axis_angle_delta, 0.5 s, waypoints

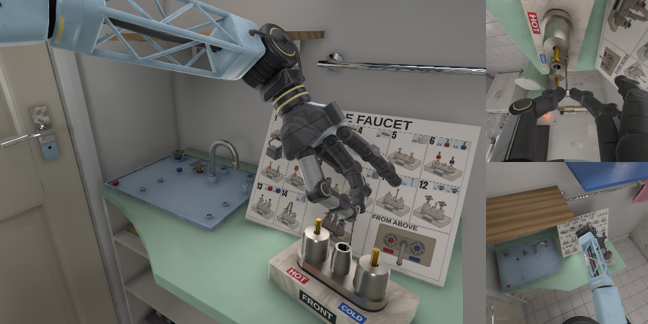R 675 -281 997, -6 -64 -76, 99 -14 3, 5, tips 0 -15 175, 30 94 176, 0 13 177, -30 95 176. Camera 249 -393 1250, 72 56 -40, 61 -79 -1

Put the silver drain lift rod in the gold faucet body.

position: 0.0 -0.1 -0.3; gripper: 0.0; thumb: 0.0 2.7 -1.4; index: 0.0 0.0 0.0; middle: 0.0 -4.0 -2.5; ring: 0.0 0.0 0.0
